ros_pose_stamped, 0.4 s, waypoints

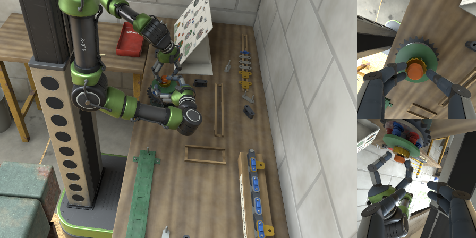R 253 35 1011, -67 70 -23, -60 -70 -39, 43, tips 0 -31 146, 12 30 146, -12 30 147. L 250 140 957, -5 -3 -100, 90 43 -5, 39, tips 0 28 145, 12 -28 146, -12 -28 146. Base. Camera 335 -988 1894, -1 69 -72, 99 9 8
right_pose: {position: {x: 0.2533, y: 0.0346, z: 1.0106}, orientation: {x: -0.769, y: 0.152, z: 0.509, w: 0.356}}
right_gripper: {position: 0.0434}
right_thumb: {thumb_x: 0.0000, thumb_y: -0.0309, thumb_z: 0.1457}
right_index: {index_x: 0.0115, index_y: 0.0296, index_z: 0.1463}
right_middle: {middle_x: -0.0115, middle_y: 0.0295, middle_z: 0.1466}
left_pose: {position: {x: 0.2504, y: 0.1405, z: 0.9567}, orientation: {x: -0.532, y: -0.846, z: 0.024, w: 0.013}}
left_gripper: {position: 0.0389}
left_thumb: {thumb_x: 0.0000, thumb_y: 0.0283, thumb_z: 0.1449}
left_index: {index_x: 0.0115, index_y: -0.0278, index_z: 0.1464}
left_middle: {middle_x: -0.0115, middle_y: -0.0277, middle_z: 0.1464}
base: {forward: 0.0000, left: 0.0000, turn_left: 0.000}

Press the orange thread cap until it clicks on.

right_pose: {position: {x: 0.2532, y: 0.0347, z: 1.0105}, orientation: {x: -0.769, y: 0.152, z: 0.509, w: 0.355}}
right_gripper: {position: 0.0435}
right_thumb: {thumb_x: 0.0000, thumb_y: -0.0310, thumb_z: 0.1456}
right_index: {index_x: 0.0115, index_y: 0.0297, index_z: 0.1463}
right_middle: {middle_x: -0.0115, middle_y: 0.0296, middle_z: 0.1465}
left_pose: {position: {x: 0.2499, y: 0.1411, z: 0.9789}, orientation: {x: -0.532, y: -0.846, z: 0.024, w: 0.012}}
left_gripper: {position: 0.0393}
left_thumb: {thumb_x: 0.0000, thumb_y: 0.0286, thumb_z: 0.1449}
left_index: {index_x: 0.0115, index_y: -0.0280, index_z: 0.1463}
left_middle: {middle_x: -0.0115, middle_y: -0.0278, middle_z: 0.1464}
